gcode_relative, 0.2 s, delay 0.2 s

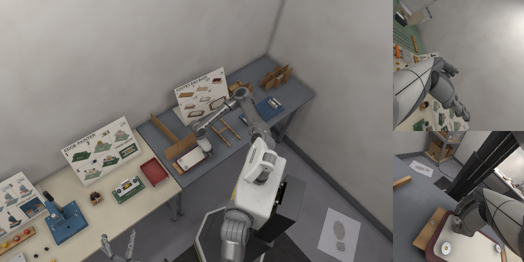R 393 -304 46, 1 1 -100, -89 45 -1, 25, tips 15 30 134, 25 72 135, 7 71 135, -11 43 71. L 508 451 488, 57 -81 17, -82 -57 2, 104, tips 9 10 133, 25 -112 135, 7 -113 135, -11 -113 131. Base. Camera 146 596 1735, 19 -51 -84, -91 -41 4

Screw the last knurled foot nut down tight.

T1 G91 G1 X0.0 Y0.0 Z0.0 A-0.3 B0.3 C6.6 S25.1
T2 G91 G1 X0.0 Y0.4 Z-0.1
